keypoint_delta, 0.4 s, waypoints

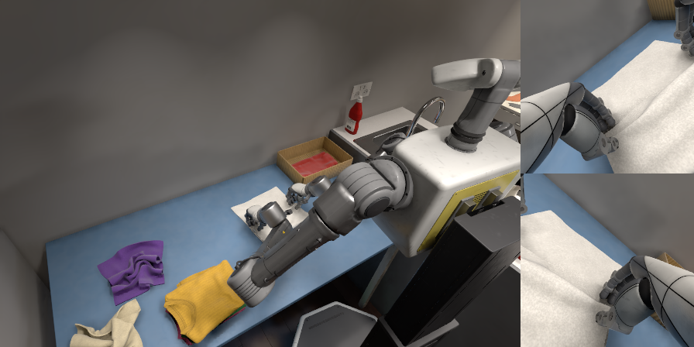R 215 1054 1000, -3 100 3, -62 -4 78, 20, tips 15 32 135, 25 69 135, 6 69 135, -11 69 131. L 44 1053 866, -2 100 3, 52 4 -85, 19, tips 16 -33 134, 25 -67 135, 7 -68 135, -11 -68 131. Base. Camera 1081, 4 66 75, 100 -5 0

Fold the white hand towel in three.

R485501519497502503489497513t500497500i500503500m500503500r500503500 L488501520497502506490497516t500503500i500497500m500497500r500497500 B500500500
